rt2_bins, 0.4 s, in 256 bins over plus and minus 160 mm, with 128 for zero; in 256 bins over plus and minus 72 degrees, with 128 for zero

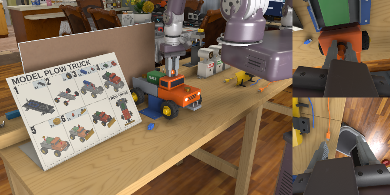R 350 -340 970, 1 0 -100, -73 -69 -1, 66. L 363 253 975, 0 0 -100, 3 -100 0, 20. Base. Camera -576 747 1329, 85 -34 -40, -38 -93 -2

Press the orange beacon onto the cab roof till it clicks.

0 128 128 128 128 128 128 77 128 128 125 128 128 128 254 128 128 128
